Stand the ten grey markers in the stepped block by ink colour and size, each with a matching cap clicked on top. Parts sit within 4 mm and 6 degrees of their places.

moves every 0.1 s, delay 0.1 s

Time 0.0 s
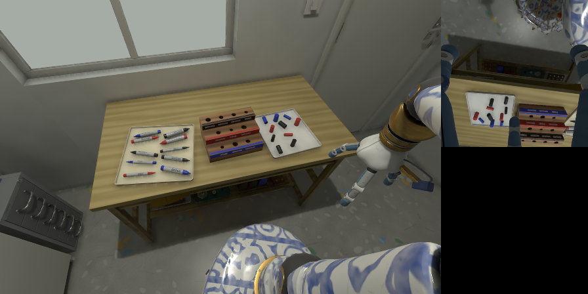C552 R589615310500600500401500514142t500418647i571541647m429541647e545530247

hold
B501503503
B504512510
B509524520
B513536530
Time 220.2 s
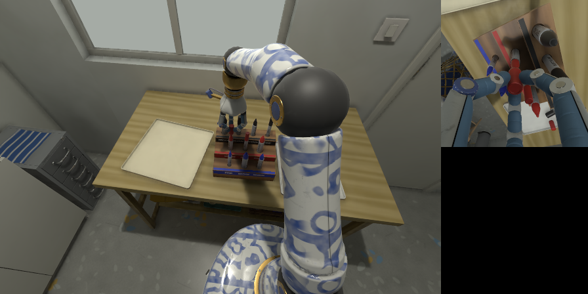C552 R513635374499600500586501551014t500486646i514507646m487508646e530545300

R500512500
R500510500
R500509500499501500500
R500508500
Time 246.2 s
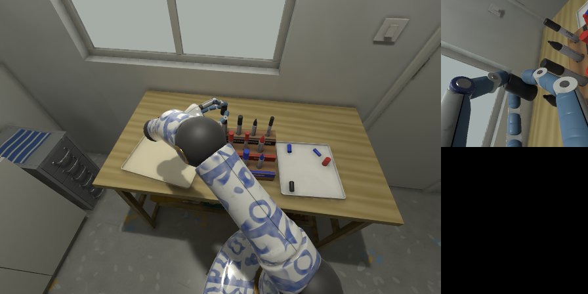C552 R505622388587502549497600502022t500483646i516510646m482510646e491573307

R499503500498498497500
hold
hold
R500499500
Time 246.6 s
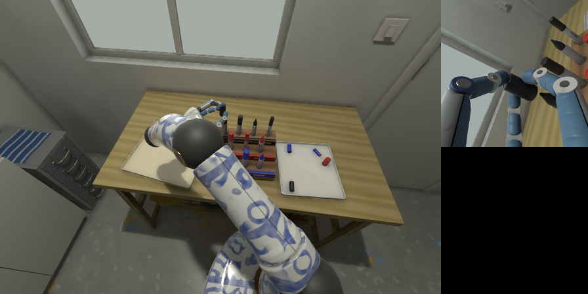C552 R504623388586500551501600499022t500483646i516510646m482510646e491574307

hold
hold
R502503502
R504506504499500500500
R505508506
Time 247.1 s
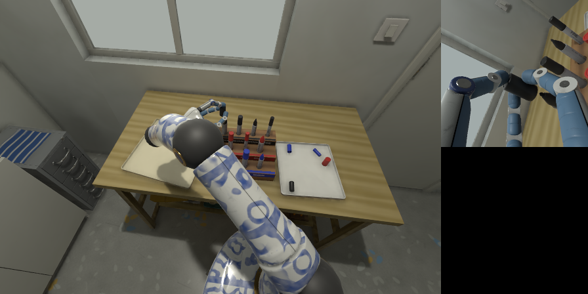C552 R505625388586500551501600499022t500483646i516510646m482510646e491574307

R505509505499500499500
R504511503
R502512501t500505498i490495496m511496495
R500512500
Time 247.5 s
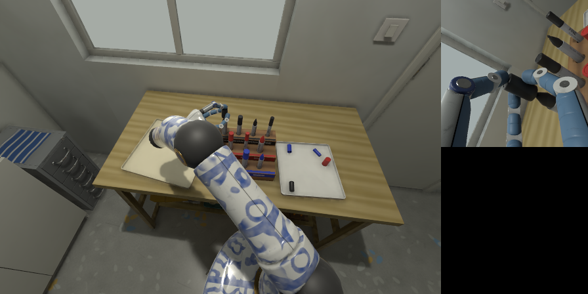C552 R506629390586499551502600498022t500483646i517510647m482510646e490577309

R500512500
R500511500
R501508500
R500508500
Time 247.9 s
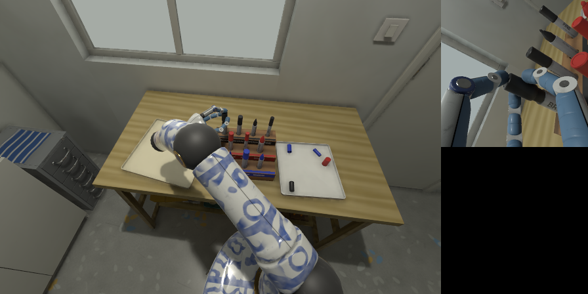C552 R506633390586500551502600498022t500483646i517509647m483510646e490580310

R500508500i489496495
R500508500
R500506500
R500504500
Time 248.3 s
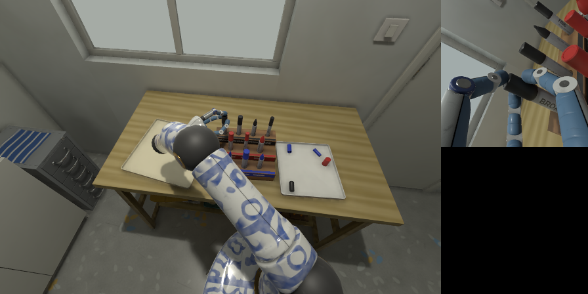C552 R506636390586499551502600498022t500482647i517509646m482510646e489582311

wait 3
R500501500t500504499i494499498m505498498
R500500500t500501500i499500500m501500500
Rt500499500i501501500m499501500
R500498499t500498500i501501500m499501500
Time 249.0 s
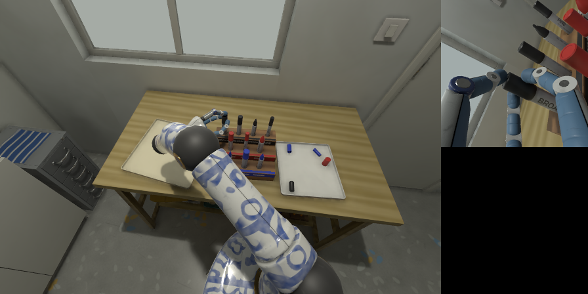C552 R506637390586499551502600498024t500480647i518509647m481510646e489583311

R500497499t500498499i502501499m498501499
R500497500t500497500i502501500m498502500
Rt500494500i505503500m496503500
Rt500495500i504503500
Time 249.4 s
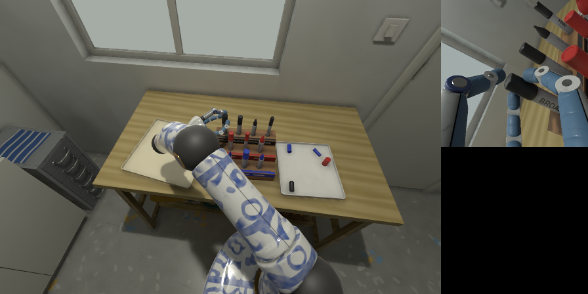C552 R506636390586500551502600498031t500476647i520511646m479511646e489582310

Rm499502501
hold
R500499499
R496498497
R492497495
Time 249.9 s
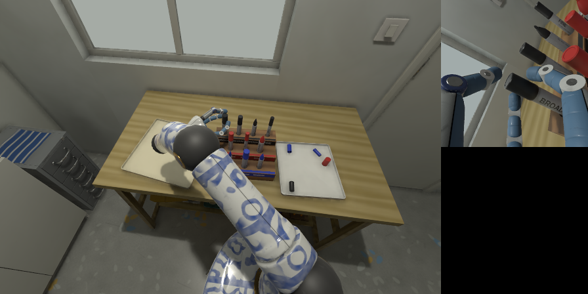C552 R506636390586500551502600498037t500473647i523513646m477513647e489582310

R486494492
R485490490
R494481492498502502500m499500500e505486496
R507472495497505505500
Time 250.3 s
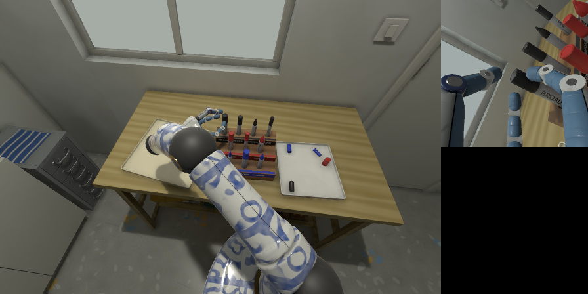C552 R501632386586500551501600498037t500473647i523513646m477513647e488579308

R523468497495508509500
R533469495493509513500t500501500i499500500m501500500
R542478495493510515500
R546488495494510517500
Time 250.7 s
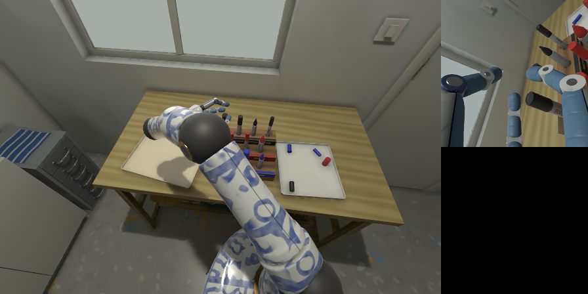C552 R513620384590520539483598490036t500474647i523513646m477513647e499564307

R547495495495510518500
R547496494496509518500
R547497494497508519500
R546498494498508519500
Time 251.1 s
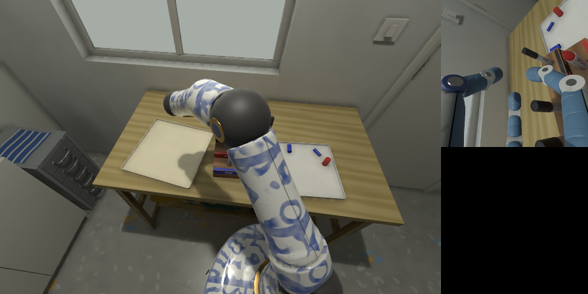C552 R530619381587541527461591488035t500474647i522513646m478513647e515552304

R547498494499508519500
R548498494500507519500
R548497493502507519500
R548498493502508519500
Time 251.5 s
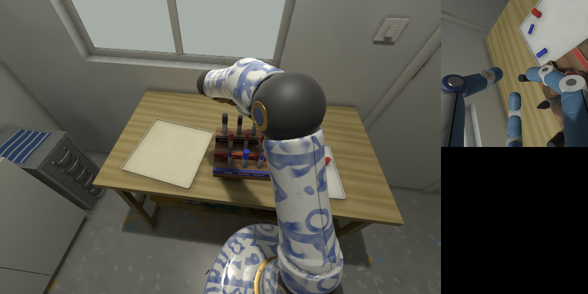C552 R552619378573566518434575494035t500474647i522513646m478513647e529543297

R548499493503508519500
R548501494503508519500
R548507493503509518500
R547516494502509517500
